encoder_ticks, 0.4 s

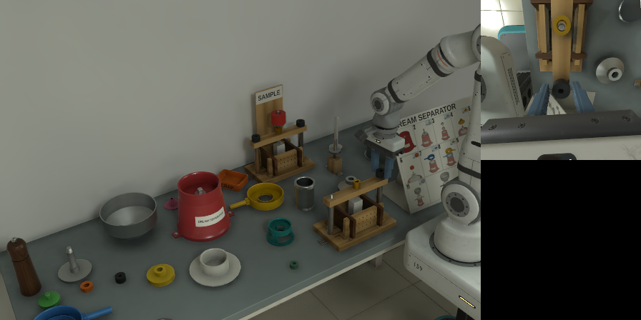R joints 85 -6 142 0 44 -89, 84 -282 170, 0 0 -100, 6 -100 0, 37. Torso joints 420. Base. Camera 1116 695 1065, -43 -74 -52, -84 53 -6
3018,1982,3658,2053,2551,1036,37,420,0,0,2048

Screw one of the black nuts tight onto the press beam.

3019,1983,3657,2052,2555,429,31,420,0,0,2048
